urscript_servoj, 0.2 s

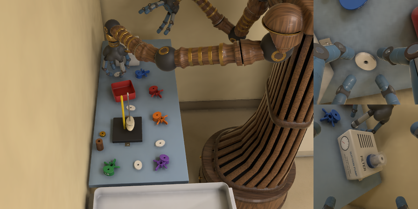R joints 80 23 -55 124 69 -88 46, 646 -329 199, 63 59 -50, 73 -66 15, 195, tips 0 -110 179, 109 0 179, 0 109 179, -109 0 179. L joints 2 74 -82 50 73 -85 -2, 819 -72 32, 0 0 -100, -64 77 0, 61, tips 0 41 178, 41 0 178, 0 -40 179, -40 0 179. Torso joints 352. Base. Camera 413 1451 1328, 9 -70 -71, -99 -12 0
servoj([1.3965, 0.4087, -0.9567, 2.1659, 1.2061, -1.5297, 0.8075]) # right
rq_move(0) # right
set_thumb([0.000, -0.110, 0.179]) # right
set_index([0.109, 0.000, 0.179]) # right
set_middle([0.000, 0.109, 0.179]) # right
set_ring([-0.109, 0.000, 0.179]) # right
servoj([0.0266, 1.2912, -1.4355, 0.8790, 1.2732, -1.4908, -0.0277]) # left
rq_move(175) # left
set_thumb([0.000, 0.041, 0.178]) # left
set_index([0.041, 0.000, 0.178]) # left
set_middle([0.000, -0.040, 0.179]) # left
set_ring([-0.040, 0.000, 0.179]) # left
set_torso([0.352])
set_base([0.000, 0.000, 0.0000])

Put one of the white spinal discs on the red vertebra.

servoj([0.0227, 1.2854, -1.4354, 0.8704, 1.2687, -1.4843, -0.0316]) # left
rq_move(180) # left
set_thumb([0.000, 0.041, 0.179]) # left
set_index([0.040, 0.000, 0.178]) # left
set_middle([0.000, -0.039, 0.179]) # left
set_ring([-0.039, 0.000, 0.179]) # left
set_base([0.000, 0.000, -0.0002])
